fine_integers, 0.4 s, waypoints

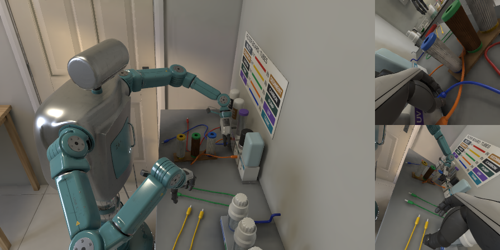R 421 -192 185, 0 -1 -100, 42 91 -1, 58, tips 15 10 124, 21 83 125, 4 83 125. L 572 296 45, 14 3 -99, -21 98 0, 8, tips 15 -36 124, 20 -59 125, 3 -60 125. Base. Camera 511 -812 928, -10 81 -58, 99 15 3
42075,-19189,18496,6724,30657,-98,5831,1519,983,12444,2092,8304,12525,436,8324,12500,57234,29601,4536,-3237,29850,237,802,1535,-3645,12395,2047,-5938,12479,339,-5955,12489,0,0,0

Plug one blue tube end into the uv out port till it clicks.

42082,-19198,18488,6726,30659,-98,5842,1535,983,12445,2098,8348,12520,441,8315,12503,58412,29901,4558,-3235,29777,167,0,1864,-7250,10495,1986,-3484,11231,490,-4592,11831,2,1,1
